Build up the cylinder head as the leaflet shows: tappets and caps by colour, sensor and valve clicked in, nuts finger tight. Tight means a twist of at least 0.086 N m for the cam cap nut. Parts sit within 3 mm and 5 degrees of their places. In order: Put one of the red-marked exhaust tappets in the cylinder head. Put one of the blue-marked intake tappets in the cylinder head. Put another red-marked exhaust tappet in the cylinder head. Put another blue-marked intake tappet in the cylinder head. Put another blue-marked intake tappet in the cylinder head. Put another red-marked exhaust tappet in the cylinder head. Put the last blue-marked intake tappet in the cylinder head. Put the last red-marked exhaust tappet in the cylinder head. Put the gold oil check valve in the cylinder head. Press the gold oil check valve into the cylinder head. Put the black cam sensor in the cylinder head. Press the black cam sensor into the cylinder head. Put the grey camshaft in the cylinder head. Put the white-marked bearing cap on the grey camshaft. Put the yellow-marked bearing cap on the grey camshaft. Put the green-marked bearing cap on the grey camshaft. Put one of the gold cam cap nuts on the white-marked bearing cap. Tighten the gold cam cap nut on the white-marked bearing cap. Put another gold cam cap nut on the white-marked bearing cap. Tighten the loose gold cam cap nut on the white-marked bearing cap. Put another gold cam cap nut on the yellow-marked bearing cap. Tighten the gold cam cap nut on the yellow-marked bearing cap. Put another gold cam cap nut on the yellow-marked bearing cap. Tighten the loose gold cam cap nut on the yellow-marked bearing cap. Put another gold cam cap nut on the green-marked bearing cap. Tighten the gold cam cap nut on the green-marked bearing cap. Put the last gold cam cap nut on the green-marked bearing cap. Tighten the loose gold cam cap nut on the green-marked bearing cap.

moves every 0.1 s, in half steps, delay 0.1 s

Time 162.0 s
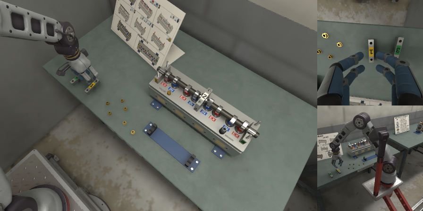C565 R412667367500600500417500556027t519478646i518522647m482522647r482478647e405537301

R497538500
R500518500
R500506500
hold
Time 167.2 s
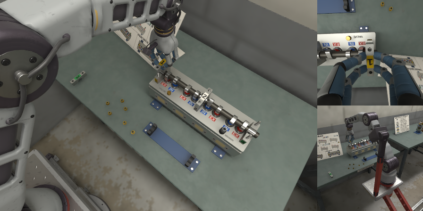C565 R497634364500600501424500565011t519486646i518514646m482514646r482487646e442542293

R500508500
R500508500
hold
hold
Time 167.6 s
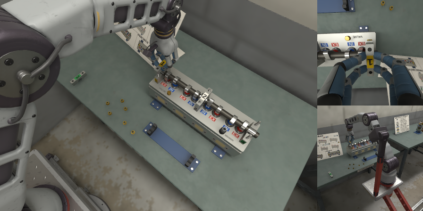C565 R497636364500600501424500565011t519486646i518514646m482514646r482487646e442543293

hold
R500506500
R498514499
R500520500
R500522500
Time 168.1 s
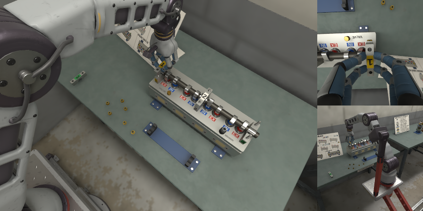C565 R496638364500600501424500565011t519486646i518514646m482514646r482487646e442543293

R500524500
R500520500
R500514500
R500508500
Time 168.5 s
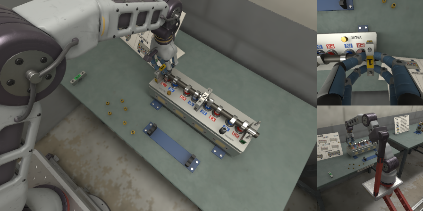C565 R497643364500600501424500565011t519486646i518514646m482514646r482487646e443545294

hold
hold
hold
R498500499t500511496i500483493m500483493r500516494
Rt500501500i500499500m500499500r500501500
